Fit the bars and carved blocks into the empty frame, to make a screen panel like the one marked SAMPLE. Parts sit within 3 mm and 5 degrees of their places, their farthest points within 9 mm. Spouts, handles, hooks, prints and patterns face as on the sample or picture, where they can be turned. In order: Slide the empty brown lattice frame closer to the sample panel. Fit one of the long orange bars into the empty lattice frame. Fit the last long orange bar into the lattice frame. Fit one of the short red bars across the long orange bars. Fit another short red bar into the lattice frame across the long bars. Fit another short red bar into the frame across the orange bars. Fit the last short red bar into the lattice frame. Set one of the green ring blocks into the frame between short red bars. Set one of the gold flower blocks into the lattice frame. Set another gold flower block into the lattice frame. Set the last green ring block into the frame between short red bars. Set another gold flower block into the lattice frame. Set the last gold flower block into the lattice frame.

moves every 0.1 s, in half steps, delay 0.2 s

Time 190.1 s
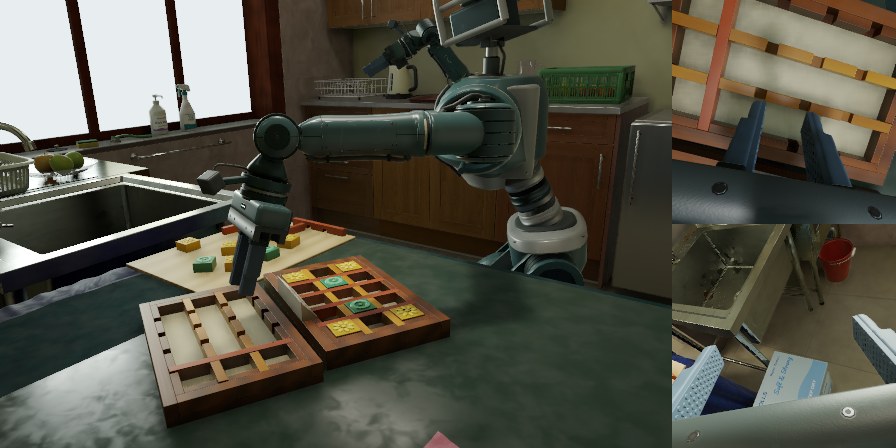C518 R523513674414551509517511598110e614535704 L462579424472595485454501589032e551530442

L502502606500494500500
L500502606503494501500
L500500605503492501500
L501500604502492499500
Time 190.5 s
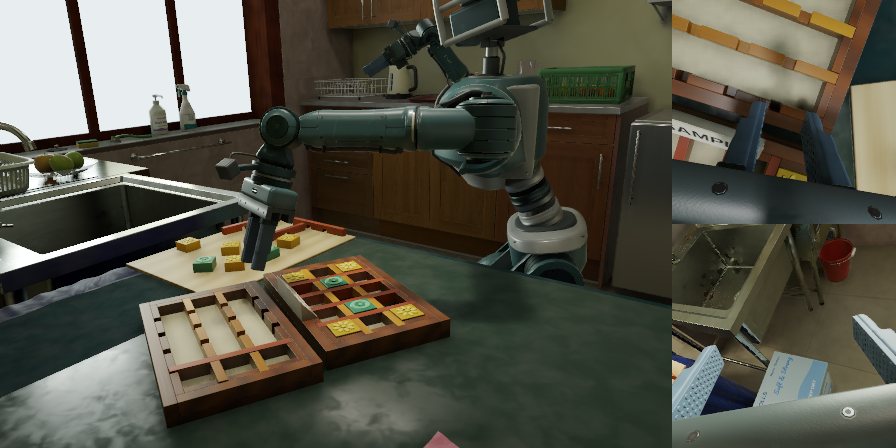C518 R523513674414551509517511598110e614535704 L463579447473595483449501586032e552528442

L502502606502492499500
L501502604500492500500
L500502605500492500500
L500502605500492500500
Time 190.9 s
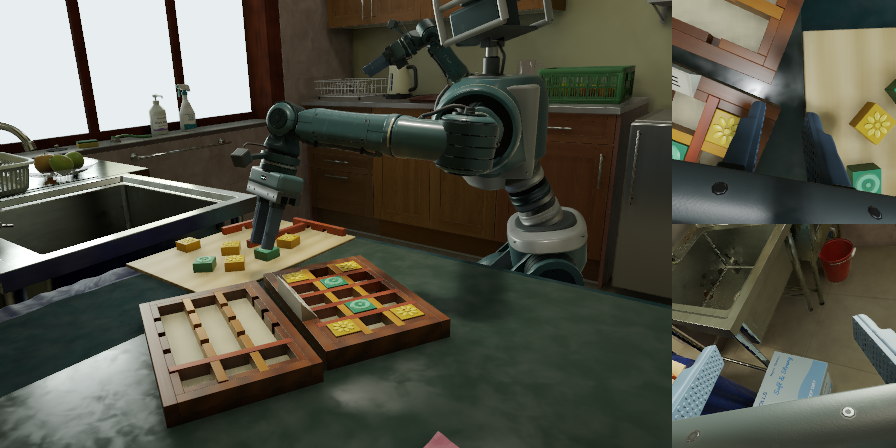C518 R523513674414551509517511598110e614535704 L463579470474595482444500583032e545534444

L501500604502492499500e425552538
L501500604502492499500e426546545
L500502606500492500500e423538553
L500502606500492500500e424526559
